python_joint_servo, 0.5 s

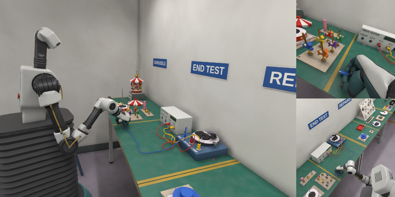R joints 14 11 132 18 -93 33, 473 -209 812, 10 38 -92, 97 -23 1, 3, tips 18 33 106, 18 59 108, 7 44 68, -10 41 61, -21 40 55. Torso joints 225. Base. Camera -52 -1199 1281, 58 78 -25, 81 -59 3
arm.servo_j([0.236, 0.190, 2.312, 0.312, -1.629, 0.574])
arm.gripper.move(0.003)
arm.move_thumb(0.018, 0.033, 0.106)
arm.move_index(0.018, 0.059, 0.108)
arm.move_middle(0.007, 0.044, 0.068)
arm.move_ring(-0.010, 0.041, 0.061)
arm.move_little(-0.021, 0.040, 0.055)
torso.move(0.225)
base.move(0.000, 0.000, 0.000)

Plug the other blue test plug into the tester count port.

arm.servo_j([0.273, 0.195, 2.313, 0.317, -1.666, 0.591])
arm.gripper.move(0.001)
arm.move_thumb(0.018, 0.035, 0.105)
arm.move_index(0.018, 0.056, 0.106)
